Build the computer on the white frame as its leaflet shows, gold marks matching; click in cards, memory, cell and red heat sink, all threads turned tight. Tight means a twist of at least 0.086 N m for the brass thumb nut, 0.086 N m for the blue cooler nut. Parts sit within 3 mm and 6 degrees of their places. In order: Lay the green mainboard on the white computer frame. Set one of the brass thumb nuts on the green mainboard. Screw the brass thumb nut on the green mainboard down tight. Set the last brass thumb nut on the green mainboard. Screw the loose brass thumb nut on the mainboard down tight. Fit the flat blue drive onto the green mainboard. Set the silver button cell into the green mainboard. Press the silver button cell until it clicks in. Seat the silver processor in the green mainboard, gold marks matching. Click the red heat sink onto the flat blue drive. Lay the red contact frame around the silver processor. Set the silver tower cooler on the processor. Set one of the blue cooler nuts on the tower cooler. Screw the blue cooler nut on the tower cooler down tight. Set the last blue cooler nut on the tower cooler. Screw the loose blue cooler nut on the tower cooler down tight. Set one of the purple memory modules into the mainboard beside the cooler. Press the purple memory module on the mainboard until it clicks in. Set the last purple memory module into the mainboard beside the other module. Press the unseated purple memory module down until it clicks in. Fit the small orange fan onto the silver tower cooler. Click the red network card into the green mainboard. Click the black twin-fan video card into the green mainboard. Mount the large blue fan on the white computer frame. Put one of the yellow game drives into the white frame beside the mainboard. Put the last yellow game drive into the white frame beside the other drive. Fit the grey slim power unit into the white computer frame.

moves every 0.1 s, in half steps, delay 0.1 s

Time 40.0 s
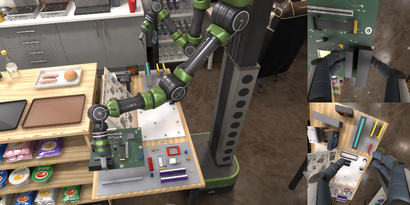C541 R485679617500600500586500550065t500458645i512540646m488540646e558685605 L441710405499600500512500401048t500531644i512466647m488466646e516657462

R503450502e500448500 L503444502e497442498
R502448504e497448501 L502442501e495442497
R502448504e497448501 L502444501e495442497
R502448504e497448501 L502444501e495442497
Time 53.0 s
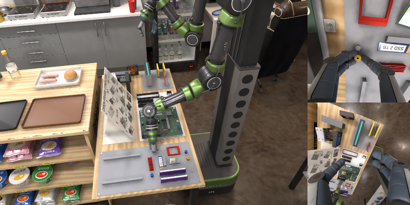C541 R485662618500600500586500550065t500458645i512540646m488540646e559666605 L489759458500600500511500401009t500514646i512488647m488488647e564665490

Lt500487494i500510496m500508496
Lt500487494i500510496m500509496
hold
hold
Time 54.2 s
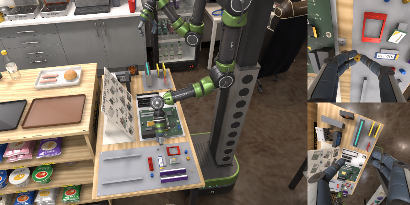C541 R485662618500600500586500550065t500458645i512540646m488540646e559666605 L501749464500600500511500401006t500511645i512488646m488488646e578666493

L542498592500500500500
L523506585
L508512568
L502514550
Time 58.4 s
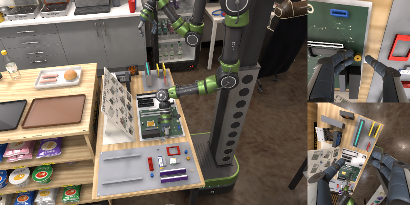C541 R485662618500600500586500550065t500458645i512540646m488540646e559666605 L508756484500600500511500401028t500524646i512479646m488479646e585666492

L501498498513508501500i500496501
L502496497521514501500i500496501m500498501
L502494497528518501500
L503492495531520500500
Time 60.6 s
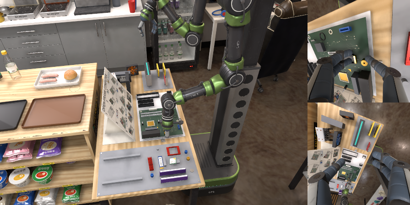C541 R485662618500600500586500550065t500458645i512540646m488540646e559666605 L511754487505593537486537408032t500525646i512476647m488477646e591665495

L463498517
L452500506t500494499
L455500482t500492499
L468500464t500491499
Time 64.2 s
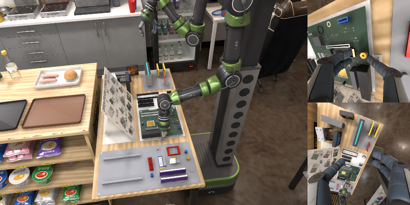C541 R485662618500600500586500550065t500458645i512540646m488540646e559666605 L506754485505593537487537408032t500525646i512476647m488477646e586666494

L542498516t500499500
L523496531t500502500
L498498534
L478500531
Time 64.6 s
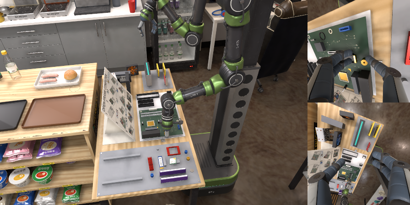C541 R485662618500600500586500550065t500458645i512540646m488540646e559666605 L511754487505593537487537408033t500526646i512476647m488477646e591665495

L461500518t500496499
L450500505t500494499
L453500481t500492499
L465500465t500492499
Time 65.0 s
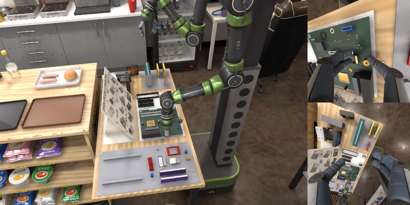C541 R486662617500600500586500551065t500458645i512540646m488540646e559666605 L510753488506593536489536407037t500530646i512476647m488477646e589665494

L510504473t500489498
L545500492t500493499
L543498517t500500501
L523498531t500503501
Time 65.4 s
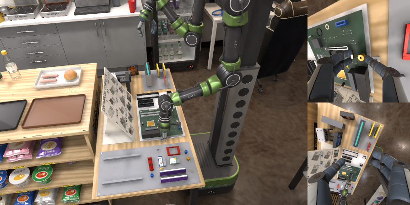C541 R484663618500600500586500550065t500458645i512540646m488540646e559666605 L509754485505593537487537408028t500522645i512476647m488477646e588665495

L495498535
L477500530
L461500518
L450500505t500495499
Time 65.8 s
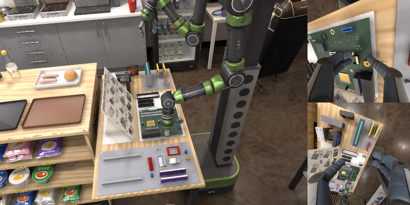C541 R486662617500600500586500550065t500458645i512540646m488540646e559666605 L512754489506593536487537408035t500528646i512476647m488477646e591665494

L453500481
L460498461t500494499
L481502467t500490499
hold
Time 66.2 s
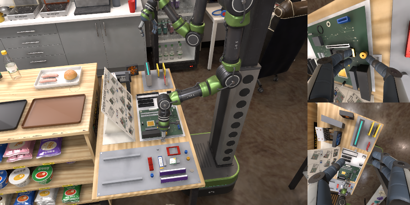C541 R485662618500600500586500550065t500458645i512540646m488540646e559666605 L506754485505593537487537408031t500524645i512476647m488477646e586666494

L504498490t500500501
Lt500502500
hold
Lt500502500
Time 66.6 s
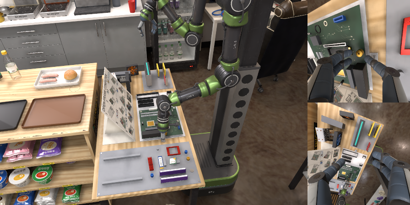C541 R485662618500600500586500550065t500458645i512540646m488540646e559666605 L506754483505593537486537408030t500523645i512476647m488477646e585666495

Lt500501500
L497500501
L497502501
hold
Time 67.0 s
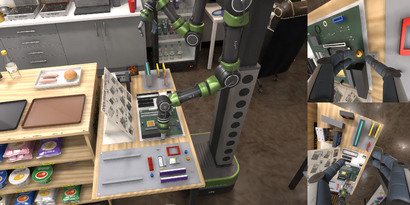C541 R485662618500600500586500550065t500458645i512540646m488540646e559666605 L506754483505593537487537408031t500524645i512476647m488477646e585666494

hold
hold
hold
hold
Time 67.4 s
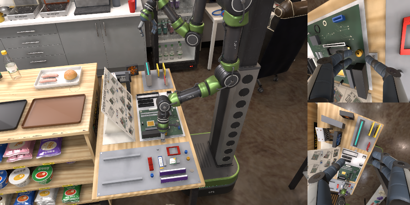C541 R485662618500600500586500550065t500458645i512540646m488540646e559666605 L505754483505593537486537408031t500524645i512476647m488477646e585666494

hold
L526498507
L547498515
L543500526
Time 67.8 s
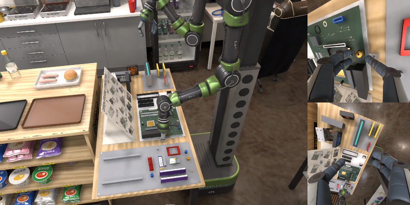C541 R485662618500600500586500550065t500458645i512540646m488540646e559666605 L507754484505593537487537408031t500524645i512476647m488477646e586666494

L518500535
L491500537
L478500531
L462500519t500496500
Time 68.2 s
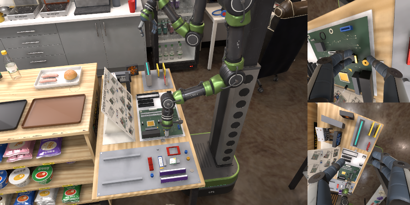C541 R485662617500600500586500550065t500458645i512540646m488540646e559666605 L511754488505593536487536408036t500529646i512476647m488477646e591665495

L452502506t500493499
L456502484t500491499
L476504466t500487499
L520502472t500487498
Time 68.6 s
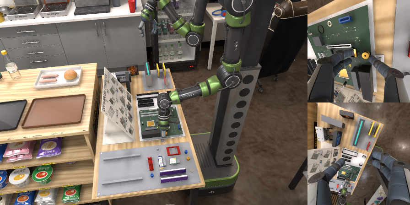C541 R486662617500600500586500550065t500458645i512540646m488540646e559666605 L506754487505593536487536408037t500530646i512476647m488477646e586666494

L547500492t500490498
L546498517t500499500
L523498531t500503500
L494500536t500502500
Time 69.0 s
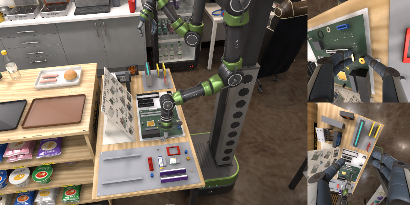C541 R485662618500600500586500550065t500458645i512540646m488540646e559666605 L511754486505593537487537408030t500523646i512476647m488477646e590665495

L476500532
L461500521
L451502507t500494499
L454502483t500492499
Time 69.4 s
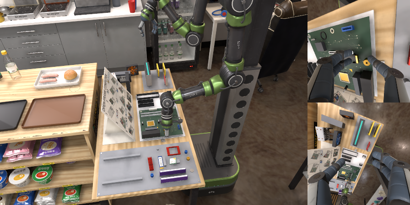C541 R486662617500600500586500551065t500458645i512540646m488540646e559666605 L510753488506593535488536407038t500531646i512476647m488477646e590665494

L474504465t500487499
L520502472t500486498
L547498492t500490498
L546498517t500499500
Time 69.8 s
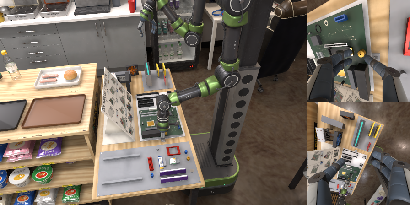C541 R484663618500600500586500550065t500458645i512540646m488540646e559666605 L507754485505593537487537408027t500521645i512476647m488477646e586666494

L523498531t500503500
L494500536t500502500
L476500532
L460500520
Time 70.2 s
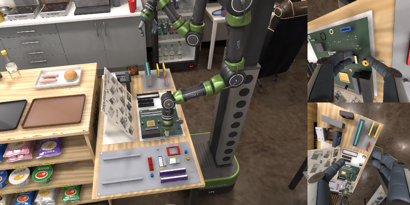C541 R486662617500600500586500550065t500458645i512540646m488540646e559666605 L511754488505593536487537408034t500528646i512476647m488477646e591665495

L449500506
L452502482t500493500
L472504466t500489499
L520504472t500488499
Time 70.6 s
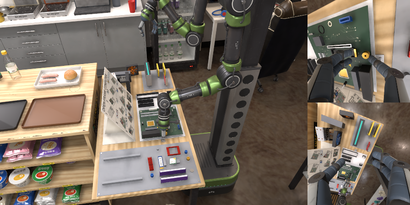C541 R486662617500600500586500550065t500458645i512540646m488540646e559666605 L506754487505593536487536408036t500529646i512476647m488477646e586666494

L547500492t500492499
L544498515t500499500
L521498531t500502500
L492500535t500502500
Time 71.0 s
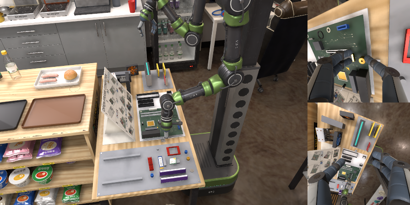C541 R485662618500600500586500550065t500458645i512540646m488540646e559666605 L511754486505593537487537408030t500523646i512476647m488477646e590665495

L476500532
L461500521
L451502507t500495499
L454502483t500493499
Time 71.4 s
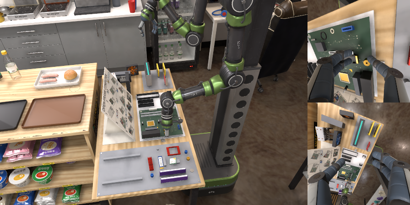C541 R486662617500600500586500551065t500458645i512540646m488540646e559666605 L511754488506593536488536407036t500530646i512476647m488477646e590665494

L467502466t500490499
L515504472t500488498
L546500490t500495499
L544498515t500501500
